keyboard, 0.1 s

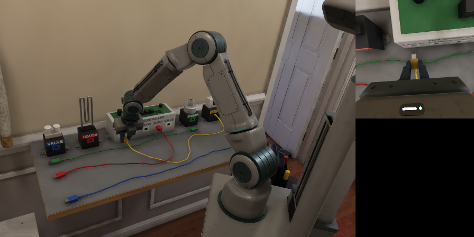R -145 730 1053, -16 94 30, 87 0 49, 19. Base. Camera 779, 5 50 86, 99 -10 0

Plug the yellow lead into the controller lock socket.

> a1 f1 w3 x18
